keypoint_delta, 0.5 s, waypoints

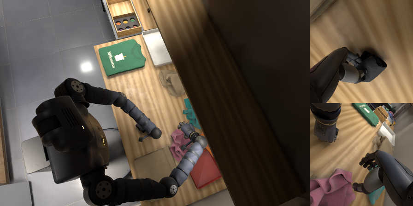R 276 1223 201, 0 100 0, -46 0 89, 55, tips 15 12 124, 21 81 125, 4 82 125, -12 82 122, -28 84 109. L 30 1335 264, -38 56 74, -26 -83 50, 1, tips 21 -44 122, 23 -61 126, 5 -59 125, -13 -53 122, -27 -54 109. Base. Camera 2136, 7 95 32, 100 -7 0

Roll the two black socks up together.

R500500500502500496498500504t500500500i500500500m500500500r500500500l500500500 L501493496496487508504514493t494516502i498496499m499493500r500488500l500487500
